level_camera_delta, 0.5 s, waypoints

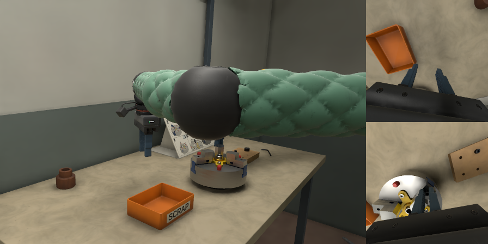R 157 327 1160, 0 100 0, 70 0 71, 11. L -108 299 942, 0 100 0, -41 0 91, 46. Base. Camera 451, 1 21 98, 100 -5 0

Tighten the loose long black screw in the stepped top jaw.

R504499500500626500489 L501499500500500501500 B500500500
